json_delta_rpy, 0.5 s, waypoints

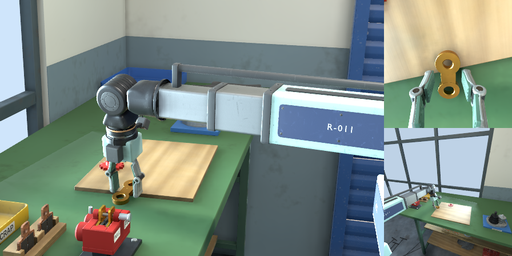R 680 -145 846, 1 -19 -98, -99 16 -4, 46. Base. Camera 283 982 1350, 21 -93 -29, -97 -22 2

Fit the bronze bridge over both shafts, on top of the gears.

{"arm": {"position": {"x": 0.4, "y": 0.7, "z": -0.3}, "rotation": {"roll": 0.3, "pitch": -0.7, "yaw": 0.1}, "grip": 0.16}, "base": {"forward": -0.5, "left": 0.0, "turn_left": 0.0}}
